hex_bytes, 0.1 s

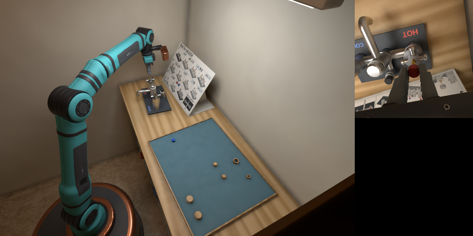R -177 657 1026, 0 100 0, -29 0 96, 19. Camera 825, 0 73 69, 100 0 0

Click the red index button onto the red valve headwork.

800801833800800800EBD
